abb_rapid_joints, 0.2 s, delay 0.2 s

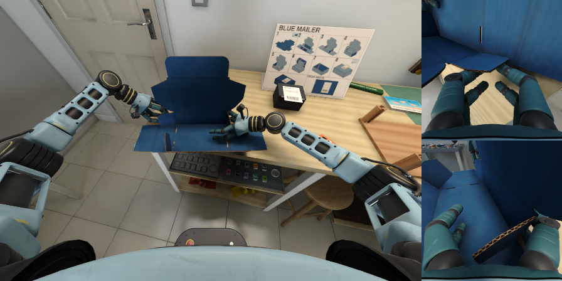R joints 47 46 -61 96 115 -33 31, 538 -32 829, 30 89 -36, 95 -32 0, 95, tips 19 -56 131, 19 56 131, -19 56 131, -19 -56 131. L joints 65 44 -59 66 105 -78 -69, 591 211 831, 10 -63 -77, -9 76 -64, 12, tips 18 14 131, 19 -14 131, -19 -14 131, -19 14 131. Torso joints 574. Base. Head 0 53. Camera 126 0 1266, 60 0 -80, 0 -100 0
T_ROB_R: MoveAbsJ [47.1,45.9,-61.5,95.9,114.5,-33.5,31.0], vmax, fine, tool0;
T_ROB_R: g_MoveTo 95.3;
T_ROB_R: Set_thumb [18.5,-55.6,131.0];
T_ROB_R: Set_index [18.6,56.0,131.1];
T_ROB_R: Set_middle [-18.6,56.4,130.7];
T_ROB_R: Set_ring [-18.6,-56.1,131.0];
T_ROB_L: MoveAbsJ [65.5,44.4,-59.1,66.1,105.3,-77.9,-69.0], vmax, fine, tool0;
T_ROB_L: g_MoveTo 11.9;
T_ROB_L: Set_thumb [18.4,14.1,131.3];
T_ROB_L: Set_index [18.6,-14.1,130.9];
T_ROB_L: Set_middle [-18.6,-13.7,131.2];
T_ROB_L: Set_ring [-18.6,14.2,130.9];
Set_torso [574.2];
Set_base [0.0,0.0,0.0];
Set_head [0.0,52.9];

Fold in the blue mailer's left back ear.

T_ROB_R: MoveAbsJ [46.7,45.7,-62.0,96.0,113.1,-32.3,30.1], vmax, fine, tool0;
T_ROB_R: g_MoveTo 95.9;
T_ROB_R: Set_thumb [18.5,-56.2,130.8];
T_ROB_R: Set_index [18.6,56.5,131.2];
T_ROB_R: Set_middle [-18.6,56.5,130.6];
T_ROB_R: Set_ring [-18.6,-50.2,132.8];
T_ROB_L: MoveAbsJ [60.8,51.7,-57.2,80.3,106.9,-77.4,-70.3], vmax, fine, tool0;
T_ROB_L: g_MoveTo 12.5;
T_ROB_L: Set_thumb [18.4,14.4,131.7];
T_ROB_L: Set_index [18.6,-13.9,130.8];
T_ROB_L: Set_middle [-18.6,-14.1,131.8];
T_ROB_L: Set_ring [-18.6,14.1,131.6];
Set_base [0.1,0.1,0.0];
